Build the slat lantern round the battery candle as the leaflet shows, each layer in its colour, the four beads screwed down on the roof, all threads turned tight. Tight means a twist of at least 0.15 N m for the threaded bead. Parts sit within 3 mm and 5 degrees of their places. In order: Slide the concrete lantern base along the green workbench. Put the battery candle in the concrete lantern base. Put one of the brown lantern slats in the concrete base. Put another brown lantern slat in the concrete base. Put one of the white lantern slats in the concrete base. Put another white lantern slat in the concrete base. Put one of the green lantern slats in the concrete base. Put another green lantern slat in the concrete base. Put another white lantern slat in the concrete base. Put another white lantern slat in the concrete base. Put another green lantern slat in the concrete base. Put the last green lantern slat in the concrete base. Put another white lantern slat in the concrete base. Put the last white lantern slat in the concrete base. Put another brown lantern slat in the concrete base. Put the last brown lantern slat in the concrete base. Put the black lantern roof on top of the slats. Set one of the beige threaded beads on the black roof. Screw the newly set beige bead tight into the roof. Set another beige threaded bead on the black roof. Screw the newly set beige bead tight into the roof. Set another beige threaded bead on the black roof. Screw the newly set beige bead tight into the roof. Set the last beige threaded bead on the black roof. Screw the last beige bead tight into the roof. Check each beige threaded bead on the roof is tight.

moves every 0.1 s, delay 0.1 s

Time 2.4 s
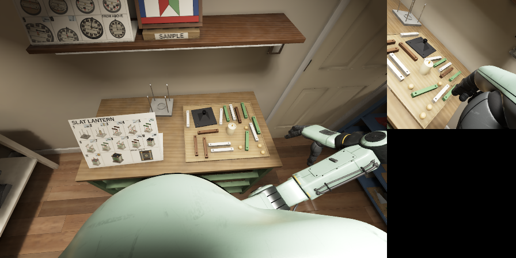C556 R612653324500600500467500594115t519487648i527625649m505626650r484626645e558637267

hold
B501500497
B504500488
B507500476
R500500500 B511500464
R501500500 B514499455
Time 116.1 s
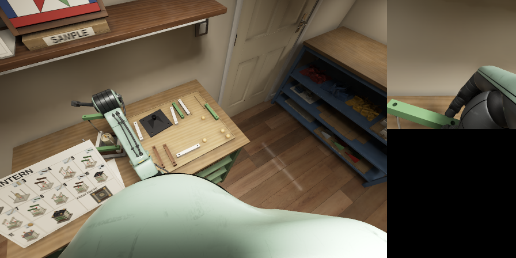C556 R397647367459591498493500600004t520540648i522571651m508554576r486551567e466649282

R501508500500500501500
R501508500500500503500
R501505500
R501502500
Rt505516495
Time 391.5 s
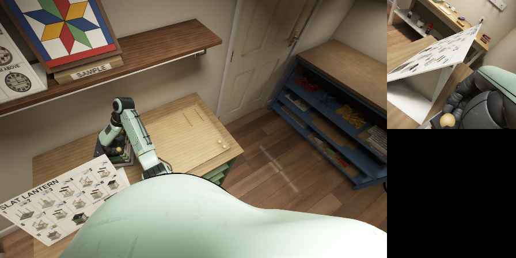C556 R403684340500600500410500456017t519539648i531575650m508574650r487548579e470649284

R500500499501543500500t501508498i499495499r500500496
R500500499501541500500t501510497i499494498m500496498r500500497
R500500499501539500500r500500497
R499500500501538500500t502510497r500501497
R500499500501536501500r500501497
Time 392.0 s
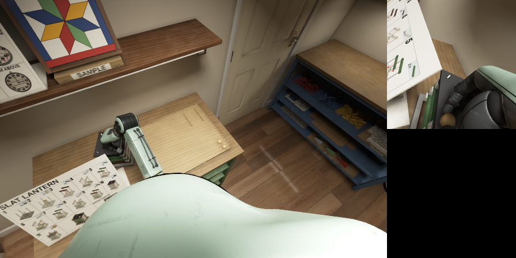C556 R403685340501600500406501534015t518540648i531574649m508573649r487548573e478658266

R500499500501534501500r500501497
R499500500501534500500
R499499501500534500500t503510497r500501498
R499499501500531500500
R499499501501519499500t504511497m500496499r500501498
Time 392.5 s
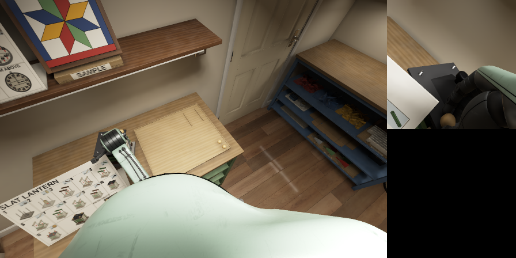C556 R402685339499600500447500585015t518539648i531574649m508573649r487550569e477660259

hold
R500499501
hold
Rt504509498i499497499m500498499r500501500
R500500501499499500500t501503500i500499500m500499500
R500500501499498500500t500499500i500501500m500501500r500499500
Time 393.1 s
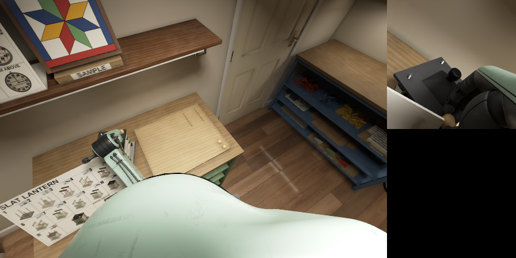C556 R402685339500600501456499590015t518539648i531574649m508572649r487551567e477660258

R500500501500496500500r500499500
R500500500500492500500i500501500m500501500
R500500500500482500500t500500499i500501500m500502500
R501500500500472500500t500499500i500502500m500502500
R501500500499467500500t500499500i500501500m500502500
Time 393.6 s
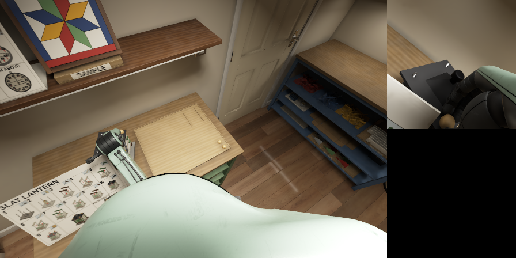C556 R402684340500600501442499582020t517536648i531576649m508574649r487550567e478660259

R500500501499466500500
R500501501500465500500m500502500r500499503
R500501500500464500500t501499500i500501500r500499506
R500500500499462500500t502499500r500499506
R501499501499461500500m500501500r500499507
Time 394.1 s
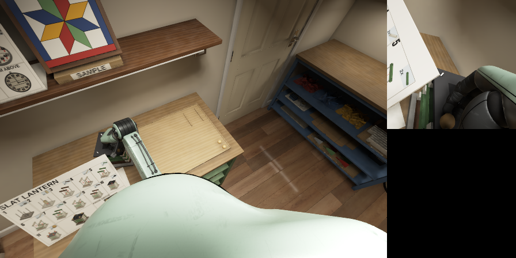C556 R402685340500600501403500522023t518535648i531577649m508577649r487549572e476656271

R501499501499459500500r500499506
R500500501499458500500
R500500501499458500500r500500502
R500499500499460499500r500500501
R499499499499475499500
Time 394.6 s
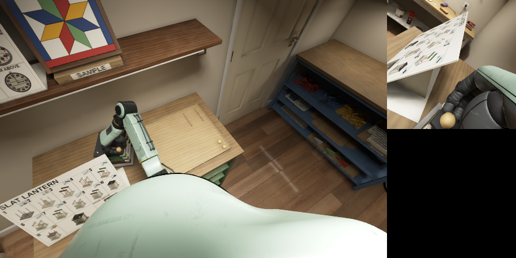C556 R403685340500600501416500446025t519534648i531578650m508578649r487548579e467645289

R500499499499491500500
hold
hold
R500500500500501499500t500501500m500499500
R499500501500502499500t500504500i500496500m500496500
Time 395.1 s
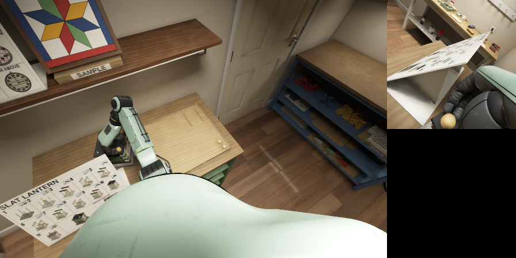C556 R402684340500600500425500434025t519534648i531578650m508578649r487548579e465644291

R499500500500504500500
R500500500500508500500t500504500i500496500m500496500
R501500500500522500500t500499500i500502500m500496500
R501500499500537500500t501503499i499499499m500499499
R501500499500542501500t501508498i499495499m500498499r500501497
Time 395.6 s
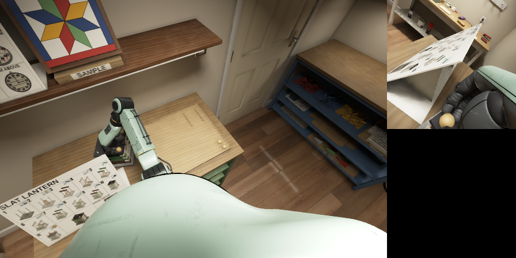C556 R403685340501600500410501456019t519537648i531576650m508573650r487548579e470649284

R501500499501542501500t501512497i499493499m500496498r500500496
R500500499501541500500m500495498
R500500499500540500500t503511497i499494498m500494497r500500497
R499500499501538500500t505510497m500495498r500500497
R499500499501536500500i498494498r500500497
